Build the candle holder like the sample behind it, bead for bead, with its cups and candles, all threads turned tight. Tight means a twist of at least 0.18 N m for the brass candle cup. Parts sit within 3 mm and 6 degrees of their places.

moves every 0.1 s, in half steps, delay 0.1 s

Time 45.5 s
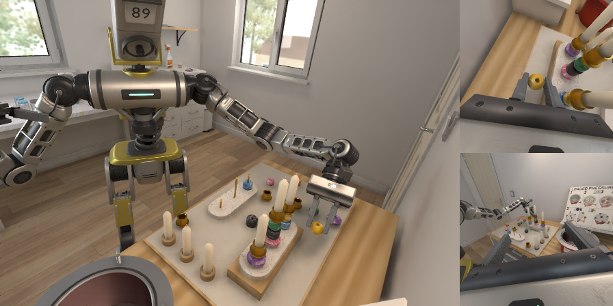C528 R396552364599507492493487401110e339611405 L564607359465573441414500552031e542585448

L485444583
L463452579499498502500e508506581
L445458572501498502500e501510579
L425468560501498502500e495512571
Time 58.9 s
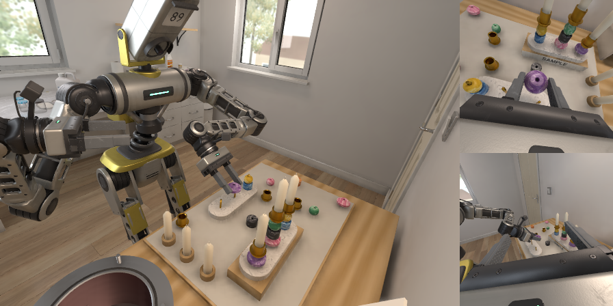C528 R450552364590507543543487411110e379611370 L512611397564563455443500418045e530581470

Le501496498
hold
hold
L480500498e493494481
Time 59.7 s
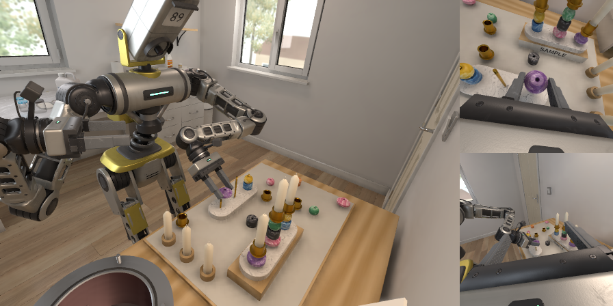C528 R450553364590507543543487411110e379611370 L505615397564563455442500418045e529578464

L494516500e497490489
L500514500e501490496
L500512500e501490496
L500508500e499494496
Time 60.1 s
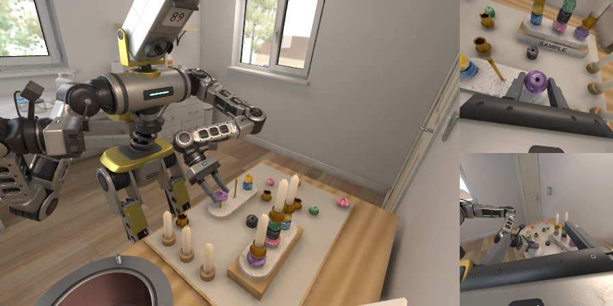C528 R450552364590507543543487411110e379611370 L503619397564563455443500418045e528576461

hold
hold
hold
L500516500e499494496
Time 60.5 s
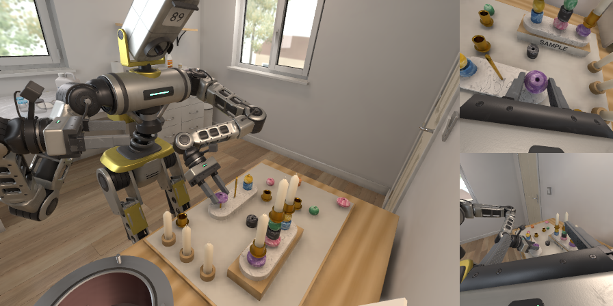C528 R450553364590507543543487411110e379611370 L503620397564563455442500418045e528575461

L500534500e497490489
L500536500e495492488
L500526500e496492491
L498512499e496490491
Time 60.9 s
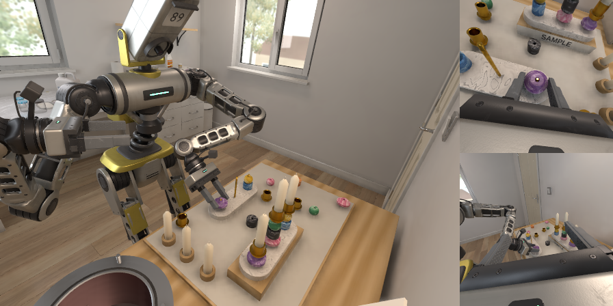C528 R450552364590507543543487411110e379611370 L504626396564563455443500418045e527574459

L500506500500500500519e500490494
Le499492496
hold
hold
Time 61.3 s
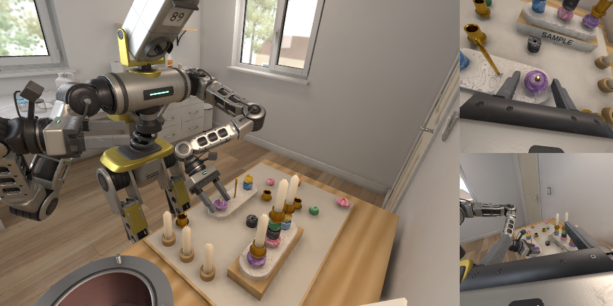C528 R450552364590507543543487411110e379611370 L504627396564563455443500418064e527572457

L500496500
L503480497e504478495
L508460492499498502500e506446487
L528444483e509418490
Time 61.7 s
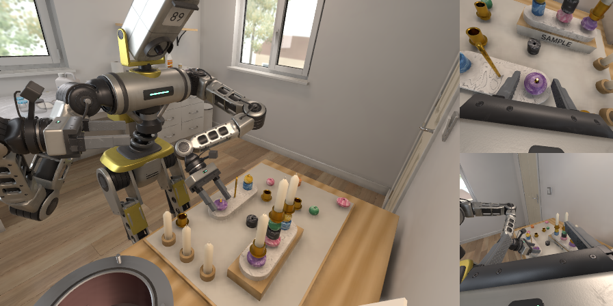C528 R450553364590507543543487411110e379611370 L504624396564563455443500418064e527570457

L550438477502496501500e518424509
L576444480501494502500e528442535
L593456487501494502500
L605466496501494502500
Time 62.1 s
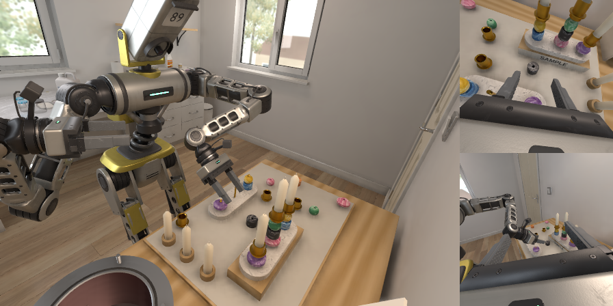C528 R450553364590507543543487411110e379611370 L516612392564564458445500416064e531555459

L607476505501496502500
L609486512502496501500
L607492518502494501495e520486555
L606496521499494502500e517490557
